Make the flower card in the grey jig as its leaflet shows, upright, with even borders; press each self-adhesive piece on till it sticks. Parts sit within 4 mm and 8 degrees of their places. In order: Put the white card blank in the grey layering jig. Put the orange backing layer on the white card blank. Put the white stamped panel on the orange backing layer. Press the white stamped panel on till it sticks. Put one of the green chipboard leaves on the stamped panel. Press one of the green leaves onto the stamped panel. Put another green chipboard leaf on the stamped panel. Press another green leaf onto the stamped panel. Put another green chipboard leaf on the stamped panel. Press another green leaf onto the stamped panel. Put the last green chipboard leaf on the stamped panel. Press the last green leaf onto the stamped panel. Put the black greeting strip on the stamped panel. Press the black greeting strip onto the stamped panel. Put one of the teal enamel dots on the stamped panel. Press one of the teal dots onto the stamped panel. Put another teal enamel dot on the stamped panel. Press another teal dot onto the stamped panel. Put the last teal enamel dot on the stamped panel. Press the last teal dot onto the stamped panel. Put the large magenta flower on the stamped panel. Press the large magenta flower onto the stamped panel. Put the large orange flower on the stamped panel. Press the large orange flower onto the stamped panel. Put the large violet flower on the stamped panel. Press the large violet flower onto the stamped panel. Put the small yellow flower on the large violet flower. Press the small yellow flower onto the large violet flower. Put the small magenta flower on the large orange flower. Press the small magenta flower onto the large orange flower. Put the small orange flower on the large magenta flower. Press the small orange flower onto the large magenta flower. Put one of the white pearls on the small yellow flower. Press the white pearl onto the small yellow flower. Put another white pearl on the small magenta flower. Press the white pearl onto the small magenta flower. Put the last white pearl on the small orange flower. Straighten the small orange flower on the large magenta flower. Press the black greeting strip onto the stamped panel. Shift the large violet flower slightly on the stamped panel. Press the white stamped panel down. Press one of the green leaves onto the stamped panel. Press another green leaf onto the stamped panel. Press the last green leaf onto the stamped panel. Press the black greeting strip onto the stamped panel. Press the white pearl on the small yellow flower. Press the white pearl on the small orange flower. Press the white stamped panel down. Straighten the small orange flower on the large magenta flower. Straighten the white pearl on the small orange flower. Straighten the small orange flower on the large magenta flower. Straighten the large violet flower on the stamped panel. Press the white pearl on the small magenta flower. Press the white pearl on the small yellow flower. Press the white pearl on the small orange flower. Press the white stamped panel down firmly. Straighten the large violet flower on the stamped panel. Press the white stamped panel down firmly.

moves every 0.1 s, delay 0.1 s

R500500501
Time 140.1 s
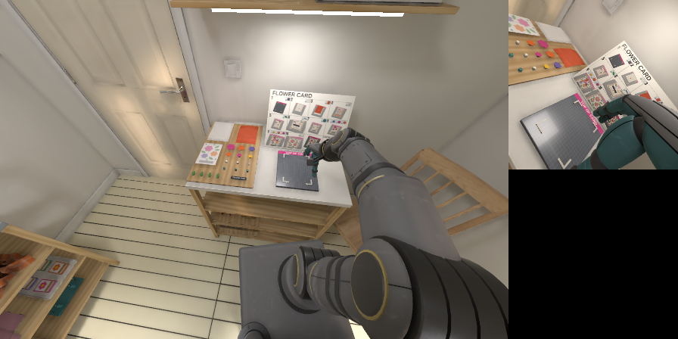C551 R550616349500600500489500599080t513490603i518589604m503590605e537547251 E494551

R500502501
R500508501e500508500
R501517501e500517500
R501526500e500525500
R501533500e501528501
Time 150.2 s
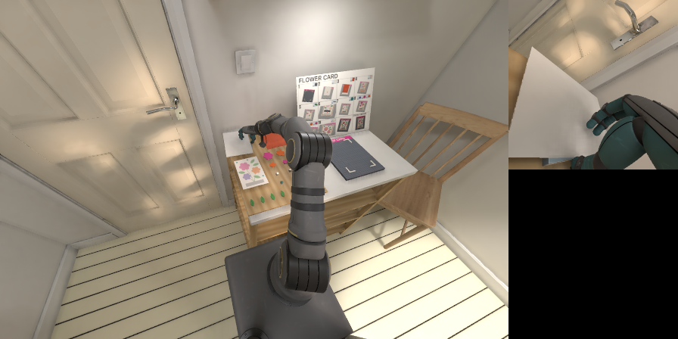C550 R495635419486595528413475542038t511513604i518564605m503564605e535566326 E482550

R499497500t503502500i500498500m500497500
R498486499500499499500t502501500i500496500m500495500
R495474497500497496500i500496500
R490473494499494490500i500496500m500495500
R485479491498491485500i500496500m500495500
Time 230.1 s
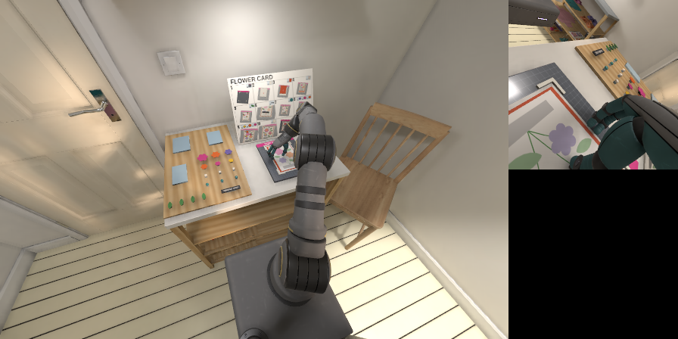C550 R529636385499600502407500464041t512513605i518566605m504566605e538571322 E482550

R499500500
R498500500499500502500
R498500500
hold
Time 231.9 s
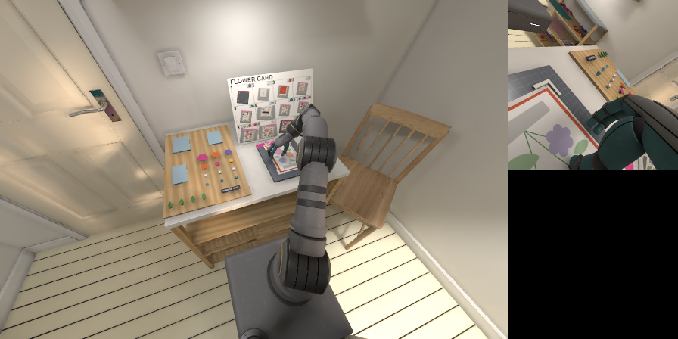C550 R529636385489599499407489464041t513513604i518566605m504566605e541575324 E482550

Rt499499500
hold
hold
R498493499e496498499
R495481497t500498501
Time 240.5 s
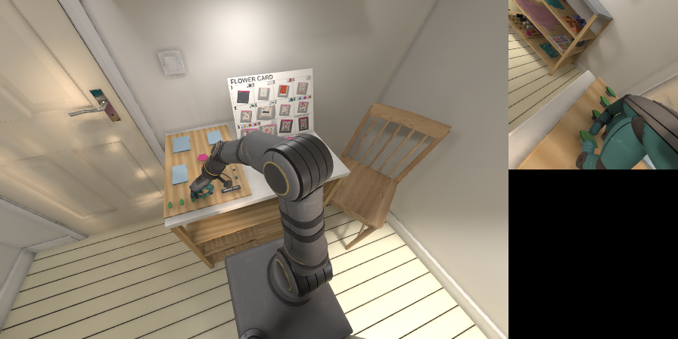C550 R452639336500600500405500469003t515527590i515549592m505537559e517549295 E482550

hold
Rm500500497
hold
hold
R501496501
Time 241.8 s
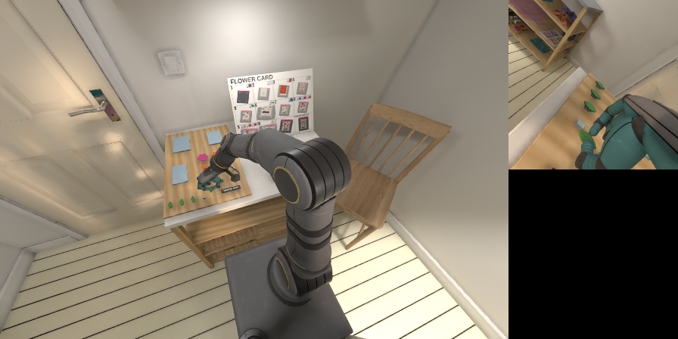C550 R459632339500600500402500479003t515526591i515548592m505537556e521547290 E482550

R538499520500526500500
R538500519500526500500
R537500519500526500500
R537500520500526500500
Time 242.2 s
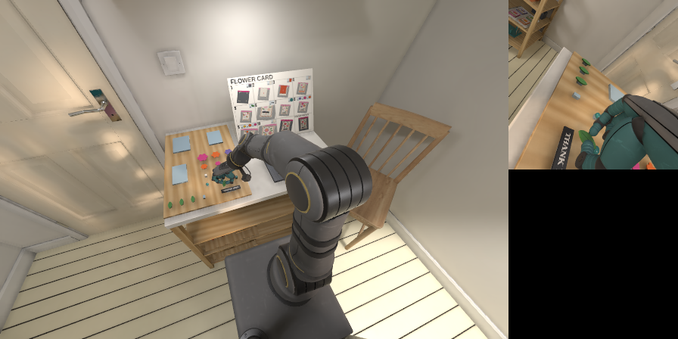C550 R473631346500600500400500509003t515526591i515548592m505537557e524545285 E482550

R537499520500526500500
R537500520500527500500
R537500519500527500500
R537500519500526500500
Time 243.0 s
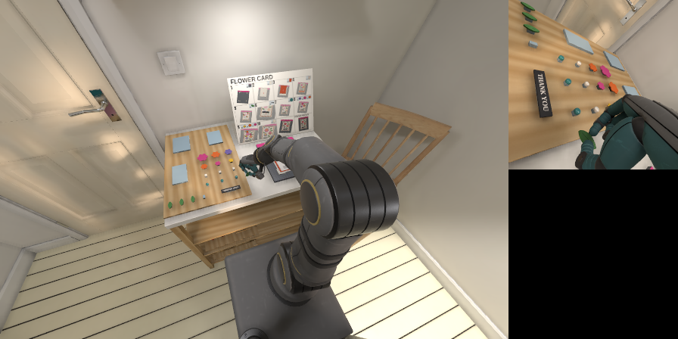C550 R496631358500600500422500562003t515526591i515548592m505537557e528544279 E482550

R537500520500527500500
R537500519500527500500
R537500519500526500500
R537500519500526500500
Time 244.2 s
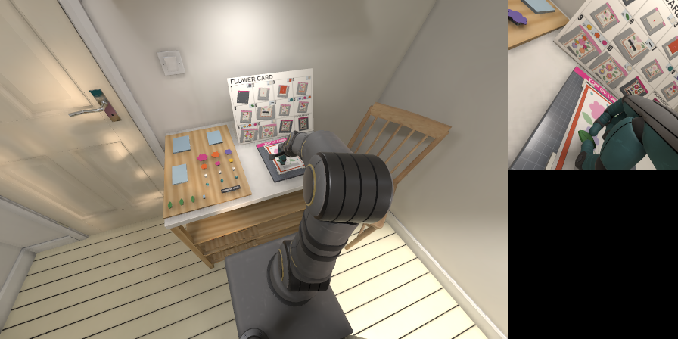C550 R530632377499600499497501600003t515526591i515548592m505537557e529545283 E482550

R545513524501521500500
R535512519500515499500t500504498i501497499
R522508511500509499500i501496499
Rt500505498i501496498m500500499
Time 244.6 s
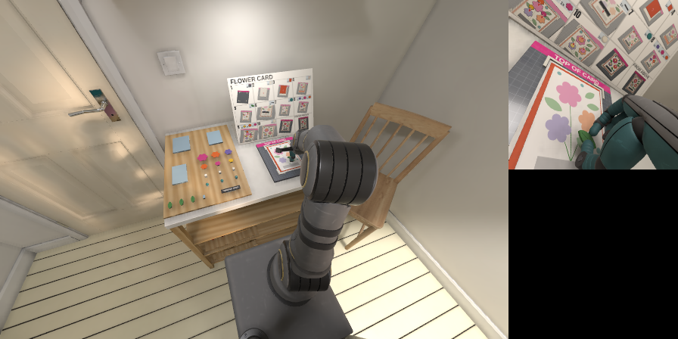C550 R544636381499600500518501598003t515527591i515548592m505537557e532547288 E482550

Rt500503499i500497499
Ri500497498
Rm500500501
R500501500
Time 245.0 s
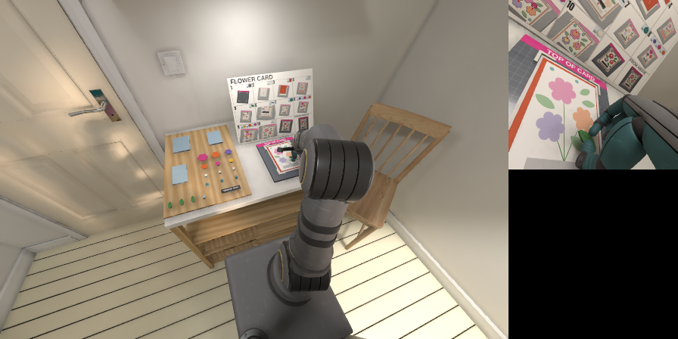C550 R546636381500600500520500598003t515527591i515548592m505537556e531548290 E482550

R500505500500498500500
R500510500500497500500
R500512501
R500511501t500502499
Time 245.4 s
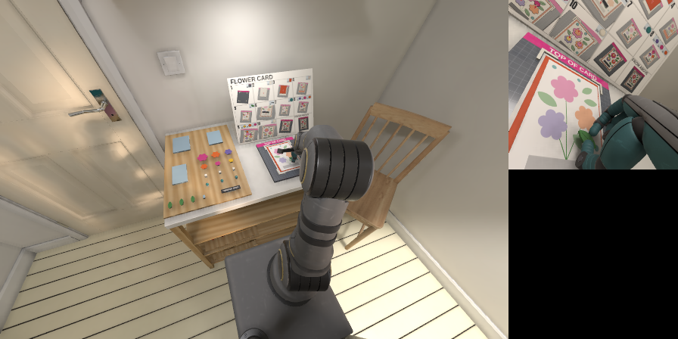C550 R544637384500600500519500598003t515527591i515548592m505537557e530547293 E482550

Rt500501500i500499500
Rt500499500i500501500
Rt500498500i500502500
Rt500497500i500503500
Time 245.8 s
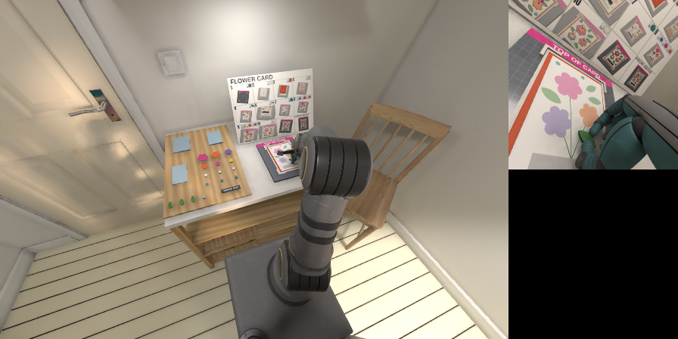C550 R544639384500600500518500598004t515526591i515548592m505537557e530548294 E482550

Rt500497500i500503500
R500500500t500495500i499507499m500500502
Rt500498500m500499504
hold
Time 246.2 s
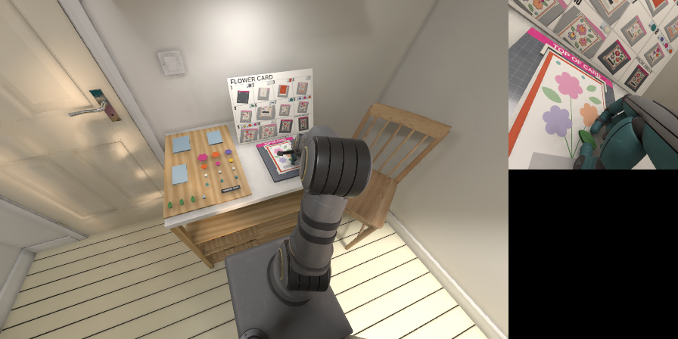C550 R546640381500600500518500598010t515522591i515553592m505537558e532548292 E482550

Rm500500503
Rm500500502
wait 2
R498497495497500501500
R497494490493500501500
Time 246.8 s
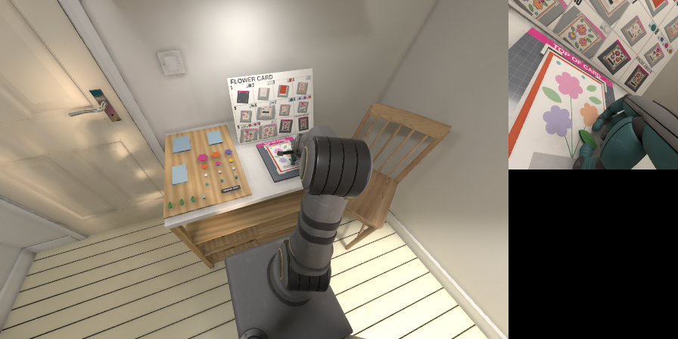C550 R546640381500600500518500598012t515522591i514557591m505536562e532548292 E482550

R496498488492500502500
R497503490493500501500
R498505494
hold
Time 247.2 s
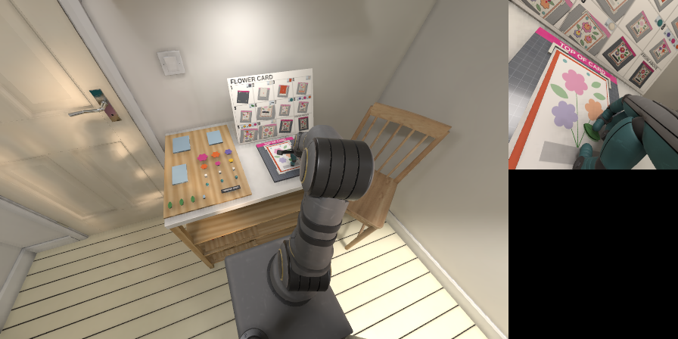C550 R543639380499600493518507598012t515522591i514557591m505536562e530547293 E482550

Ri500500501
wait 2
R493489496t500499500i500501502
R486476493499498500500t499499500
R474472488500492501500
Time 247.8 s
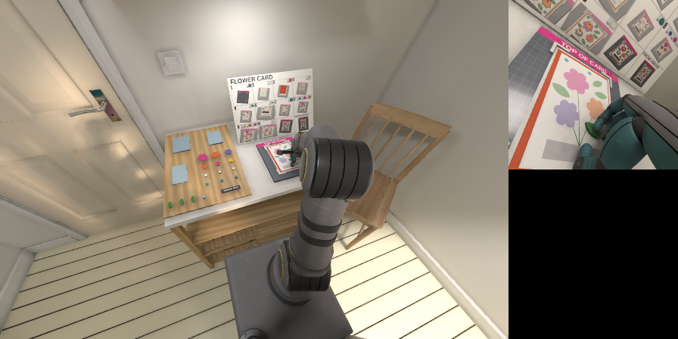C550 R544639377498600492518509598012t515522591i514557591m505536562e532548290 E482550

R464478484500484501500i500500499
R459488481501479501500i500500499
R459494481501476501500
R460497482501475501500
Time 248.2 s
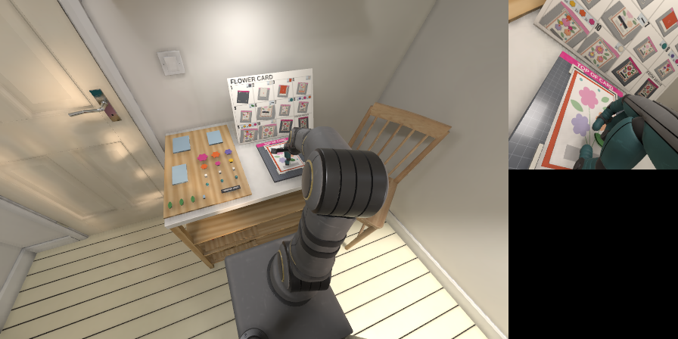C550 R533631375499600492505508600013t514521591i514558592m505536562e529545284 E482550

R461499482500475501500
R460500482500474501500
R461500482500474502500
R460499482501474502500
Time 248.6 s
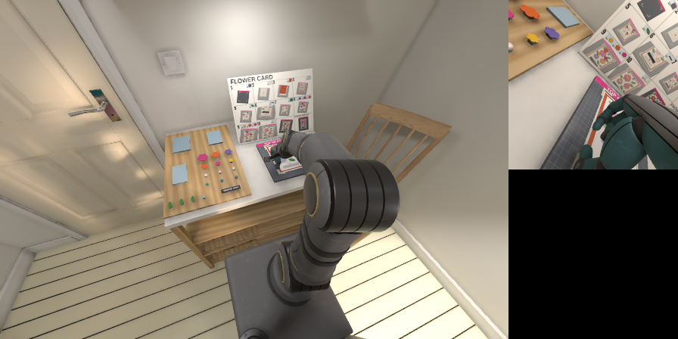C550 R520631369501600492478507597013t514521591i514558591m505536562e529544279 E482550

R461499482501475502500
R461500482501475501500
R461500482501475501500
R461500482501474501500
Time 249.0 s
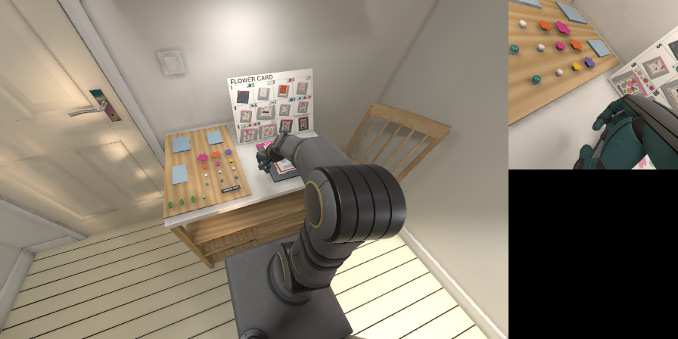C550 R508631363501600494452506587013t514521591i514558591m505536562e529544277 E482550

R461500482500474502500
R461500481500474502500
R461499482500475502500
R461499482501475501500
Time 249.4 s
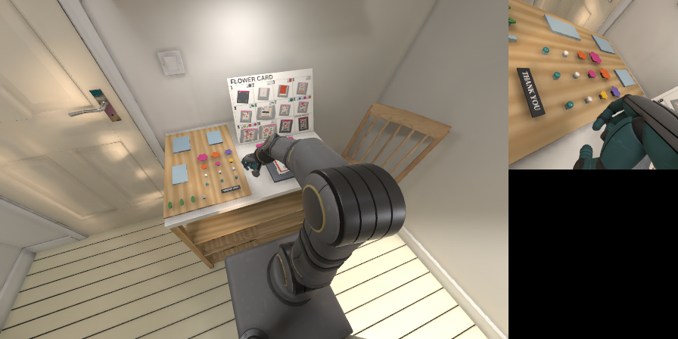C550 R495631358502600495429505570013t514521591i514558591m505536562e528544277 E482550

R461499482501475501500
R461500482501474501500
R461500482501474502500
R461500482500475502500
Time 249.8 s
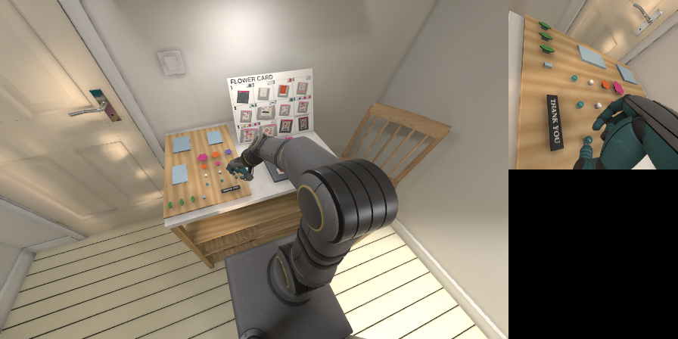C550 R484630352502600497414504551013t514521591i514558591m505536562e527544278 E482550

R461500481500475502500
R461500481500475501500
R461500482501474501500
R461500482501474501500
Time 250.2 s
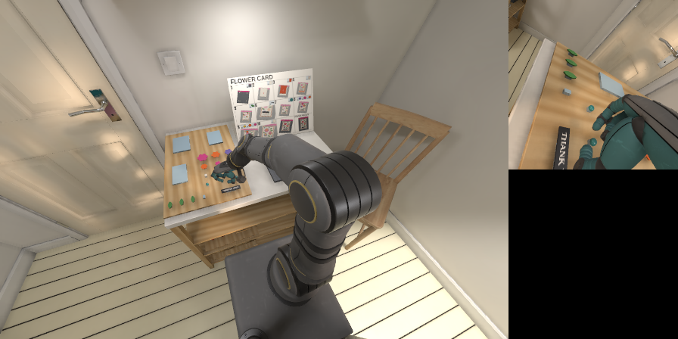C550 R470631346501600498403502523013t514521591i514558591m505536562e525545282 E482550

R462500482501475501500
R461499481501475502500
R460500481501475502500
R455505479500477502500
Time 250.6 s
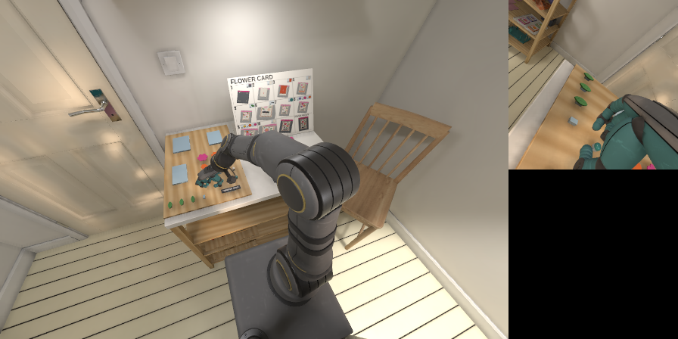C550 R458631340501600499400501495013t514521591i514558591m505536562e521546287 E482550

R453510478500480501500
R464510483500486501500
R479506490
hold
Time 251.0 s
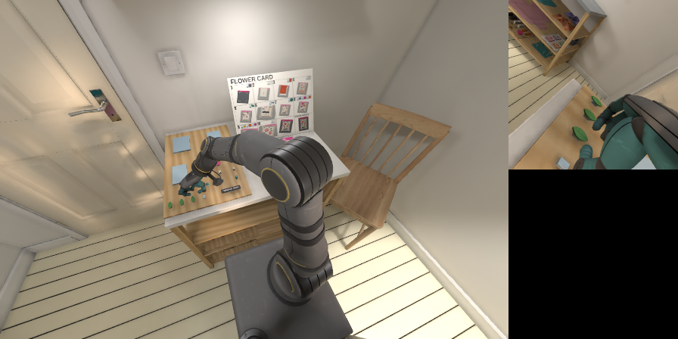C550 R444633333500600500404500472013t514521591i514558591m505536562e515549293 E482550

hold
R500500500
hold
R501501500
R501507501
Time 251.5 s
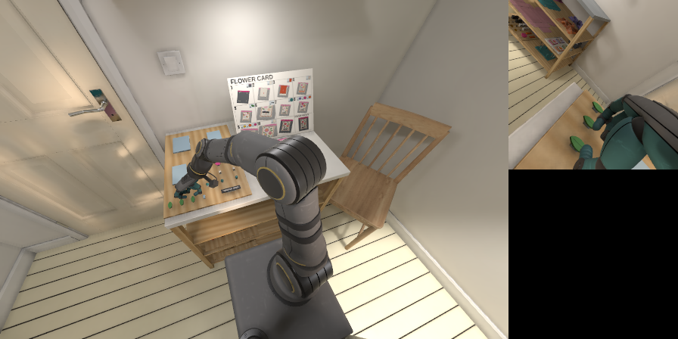C550 R442634332500600500405500470013t514521591i514558591m505536562e514549294 E482550

R501513501
R501515501
R501513501
R501509501
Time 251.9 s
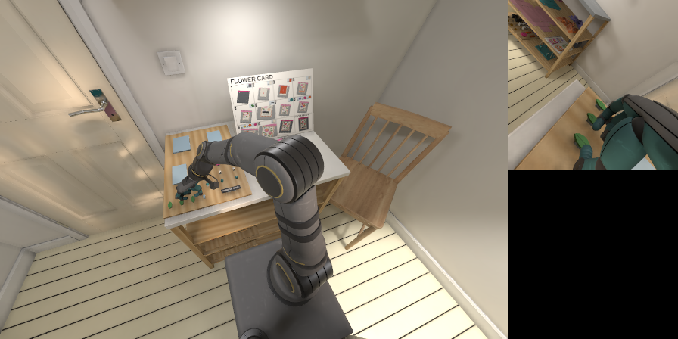C550 R442637332500600500405500470013t514521591i514558591m505536562e514550295 E482550

hold
hold
Rt501503500i500497500
Rt501505500i501495500
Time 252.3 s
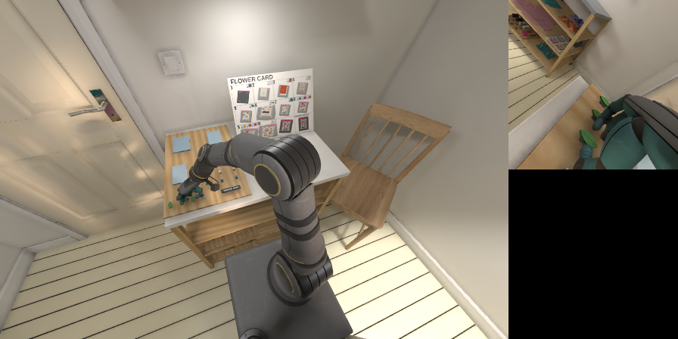C550 R442639333500600500405500470013t514521591i514558591m505536562e513550296 E482550

hold
Ri500495500
Ri500495500
Rt500501500i500495500
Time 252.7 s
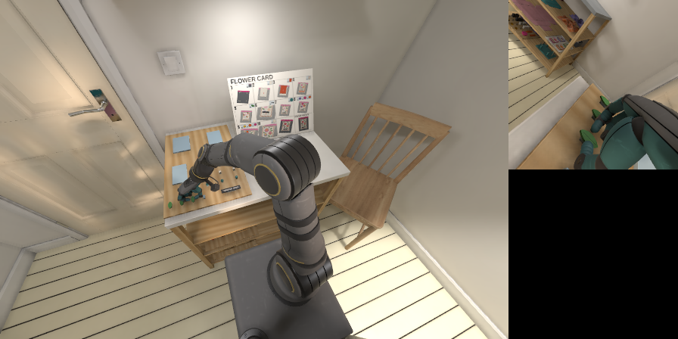C550 R442639333500600500405500470006t515526591i515553592m505536562e513550296 E482550

Rt500502500i501495500
Rt500503500i500499500
Rt500499499i500499499
Rt500501498i500497498m500500499
Rt500502498i501496498m500500497
Rt500503499i501495499
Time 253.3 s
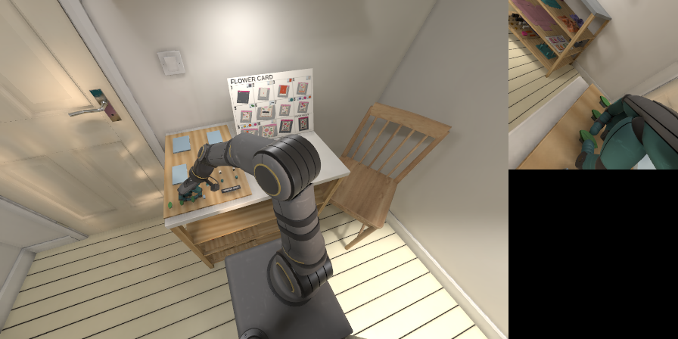C550 R442639333500600500405500470003t515527590i515549591m505536562e513550296 E482550

Ri501496498m500500497
R501500500m500500497
hold
Rm500500497
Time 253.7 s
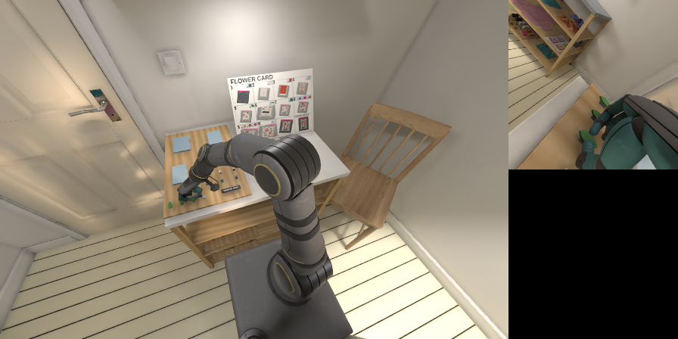C550 R442639333500600500405500470003t515527590i516549592m505536558e513550296 E482550

hold
R501499500
R501496500m500501498
R501493500
R501489501i500497499
R503487503500501500500t500502499m500500501
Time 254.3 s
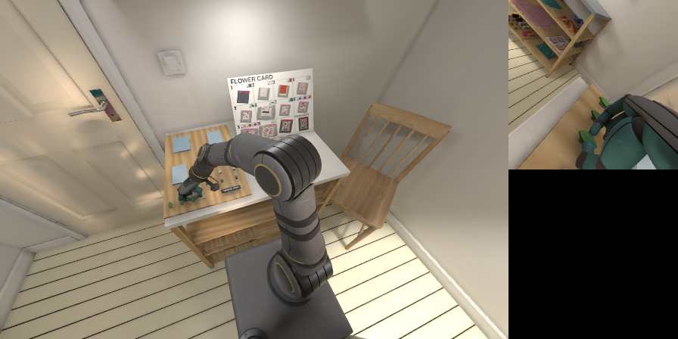C550 R442638332500600500405500470003t515527590i516548591m505537555e513550296 E482550

R516484512500504500500m500500502
R531482522500507500500i500498499
R546486531500513500500m500500502
R553491537500519500500
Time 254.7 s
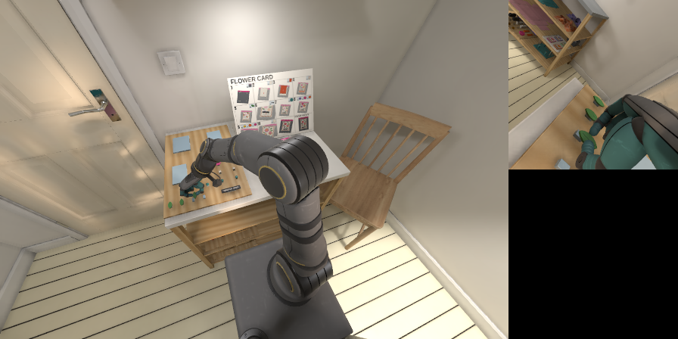C550 R446634335500600500404500473004t515527590i515548592m505537556e516549294 E482550

R557496539500523500500
R558498540500524500500
R559500540500525499500
R559500541500525499500
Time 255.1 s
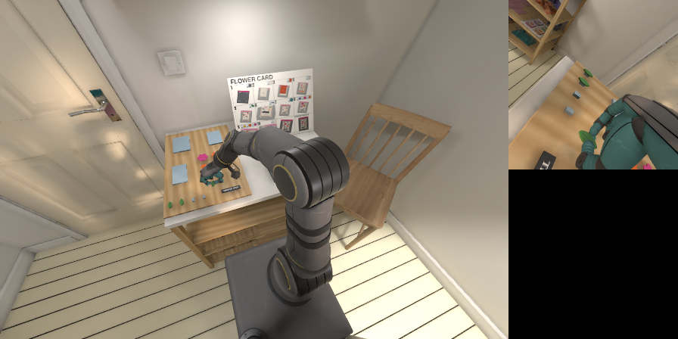C550 R463631347499600500400499495003t515527590i515548592m505537557e521547291 E482550

R559500540500525500500
R559499540500525500500
R559499540500525500500
R559500541500526499500
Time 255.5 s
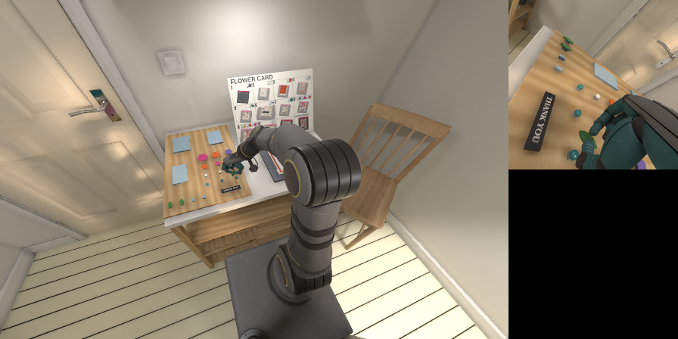C550 R481631360499600500402499522003t515527590i515548592m505537557e524547291 E482550

R558500541500526499500
R558501540500525500500
R559500540500525500500
R559500540500525500500
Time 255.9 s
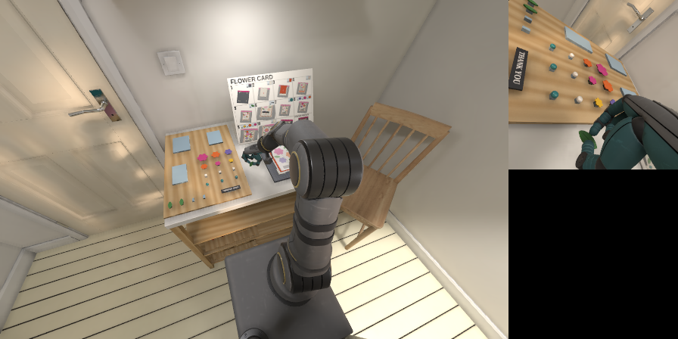C550 R499631372500600500412500548003t515527590i515548592m505537557e527547294 E482550

R559500540500526500500
R559500540500526499500
R559500540500525499500t501503499i501497499
R558501541501525499500t501504498
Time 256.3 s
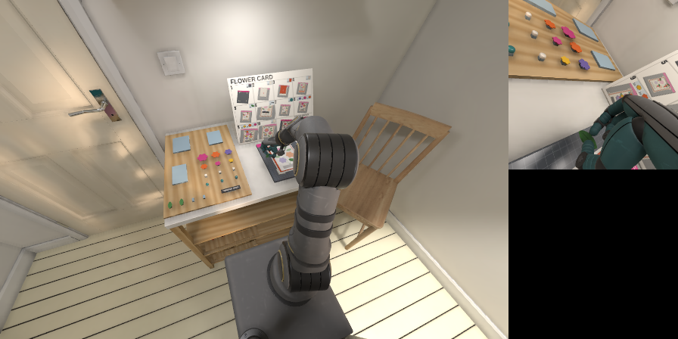C550 R518632385499600499429500570003t515527590i515548592m505537557e529550300 E482550

R558507540501522500500i501496499m500500499e506517530
R554513538501518500500
R540513527t500505498i500495498m500500498
hold
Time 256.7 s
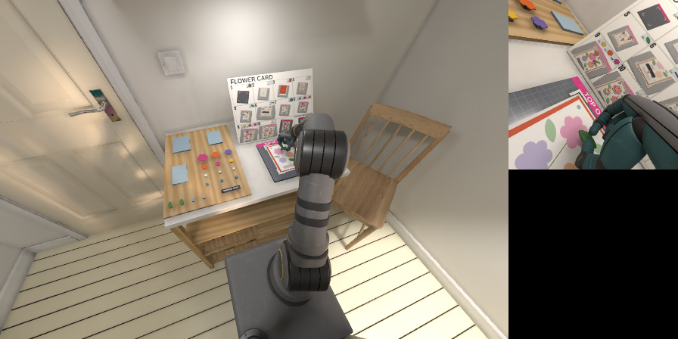C550 R538634395499600499448500585003t515527590i516548592m506537556e533556306 E482550

hold
Rt501504499i501496498
Rt501503499i501497498
R500500501m500500501
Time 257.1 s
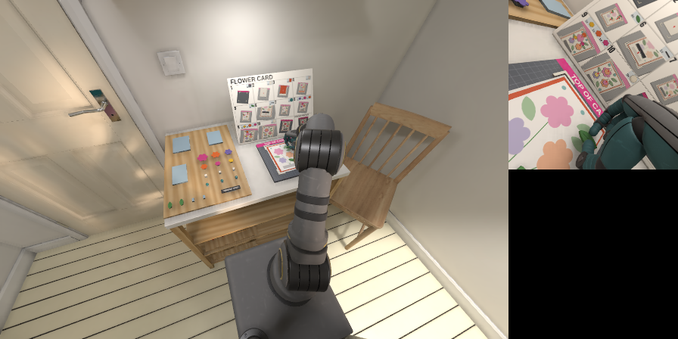C550 R544636399500600500452500588003t515527590i515548592m506537555e534558310 E482550

Rm500500502
hold
R500500500
R500505500
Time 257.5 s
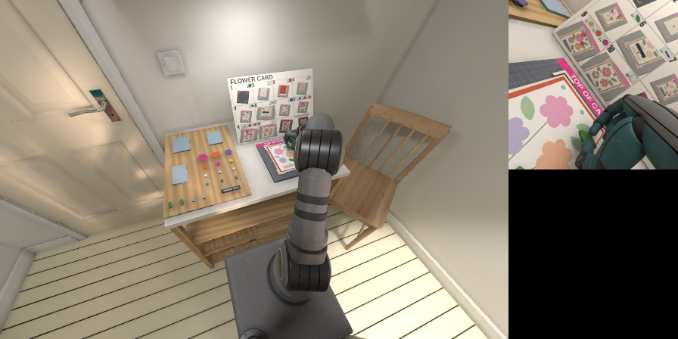C550 R544636399500600500452500588003t515527591i516548592m506537556e534558310 E482550

R501510499500499500500
R501511499
R501510500t500502499
Rt500501500i500499500
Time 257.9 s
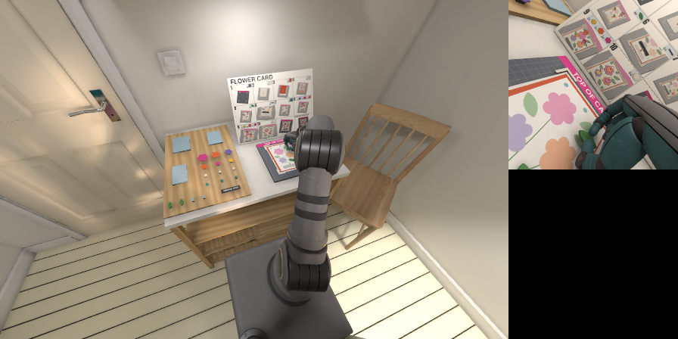C550 R544638399500600500451500587003t515527591i516548592m506537557e535559310 E482550

Rt500499500i500501500
R500501500t500498500i500502500
Rt500497500i500503500
Rt499495500i499507500m500500502
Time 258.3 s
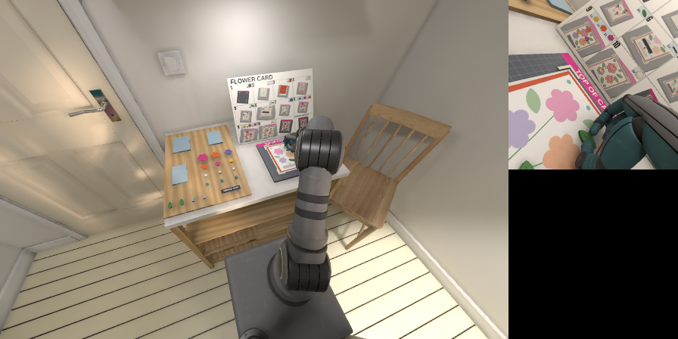C550 R544640399500600500451500587004t515526591i516549592m506537557e535559311 E482550

Ri499507500m500499504
Rt500498500
Rm500500503
Rt500501500m500500502
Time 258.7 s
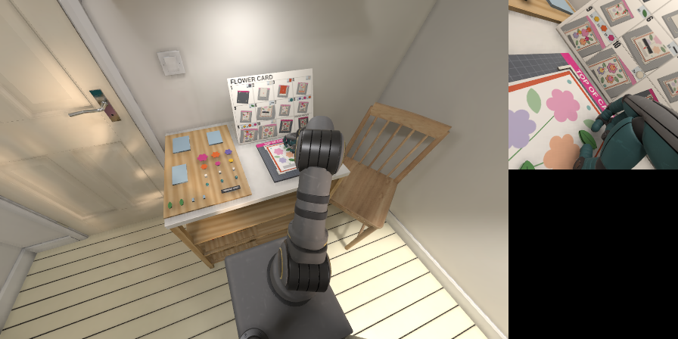C550 R544640399500600500451500587012t514522591i515556592m506536560e535559311 E482550

Ri500500499
hold
Rm500500501
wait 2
R503497494496500498500
R505495489493500496500
R505498489493500496500
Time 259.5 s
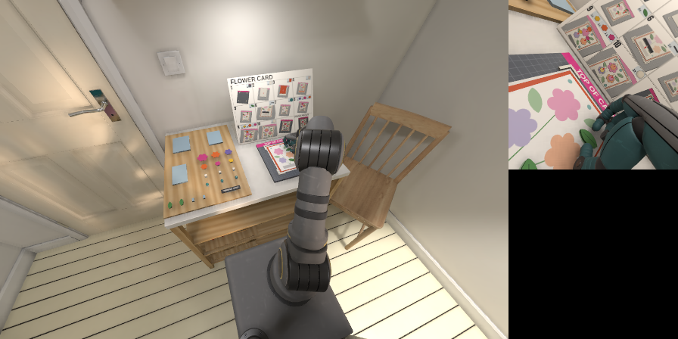C550 R544640398501600498451502587011t514523591i515556591m505536562e535559311 E482550

R503504492495500497500
R503506496497500498500
R501505498
Ri499500501
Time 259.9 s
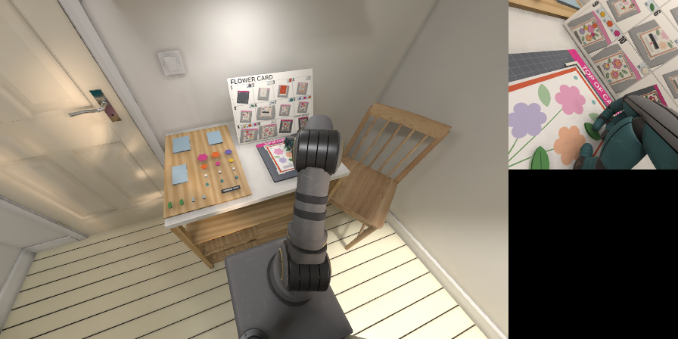C550 R544639398504600493451508587011t514523591i515557590m505536562e532558313 E482550

hold
Ri499499502
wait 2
R496490496t500498500i499502502
R489477492499499500500i499502503
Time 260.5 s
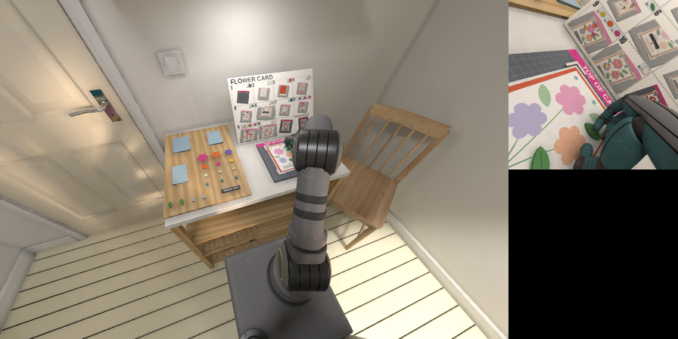C550 R543639398504600493451508587011t514523591i514556591m505536562e532558313 E482550

R472472483499494500500i499502502
R457476473500488501500i500500499
R446486466500482501500
R440493463500479501500
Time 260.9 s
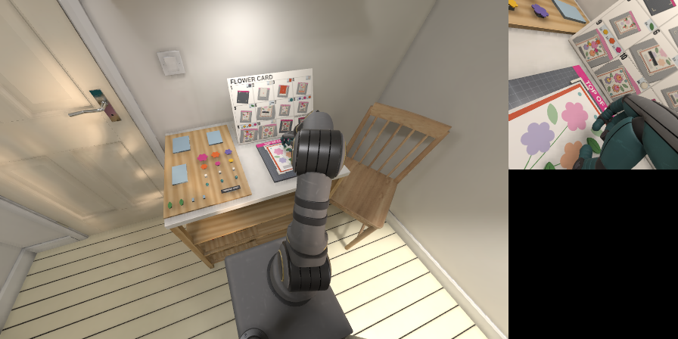C550 R539633391504600493447508584014t514521591i514558593m505536562e531555304 E482550

R438497462500477501500
R437499461500476502500
R437500461500475502500
R438500461500475502500
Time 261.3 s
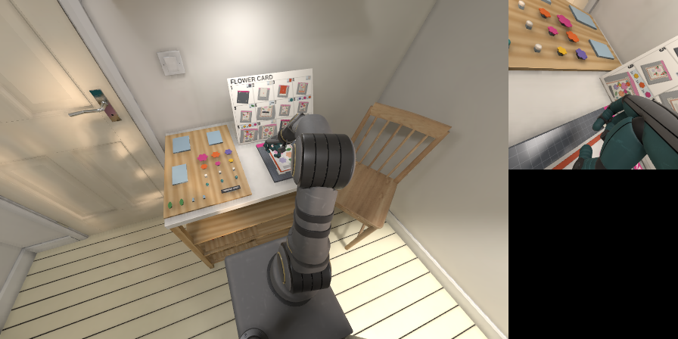C550 R518631382505600495429507570013t514521591i514558592m505536562e527549298 E482550

R437500461500476502500
R437499461500476502500
R437500461500476502500
R437500461500476502500
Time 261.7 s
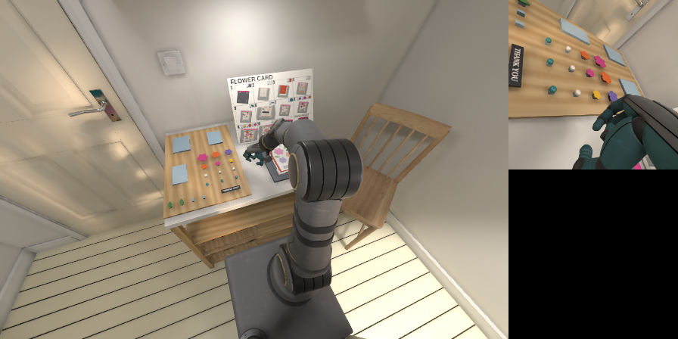C550 R498631369504600497413505548013t514521591i514558592m505536562e526547292 E482550

R438500461500476502500
R438500461500476502500
R438499461500475502500
R438499461500475502500
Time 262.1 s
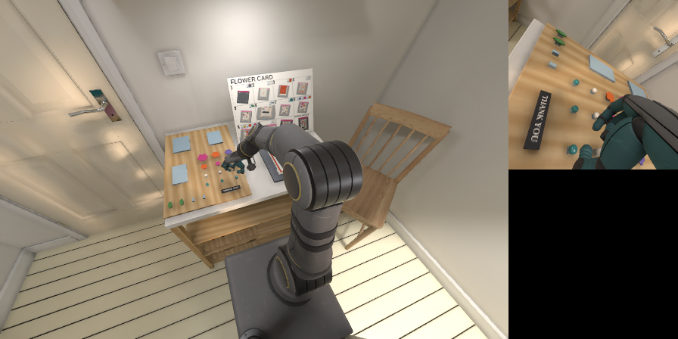C550 R478631357503600498403504524013t514521591i514558592m505536562e523546289 E482550

R438499461500476502500
R437500461500476502500
R437500461501476502500
R438501461501476502500
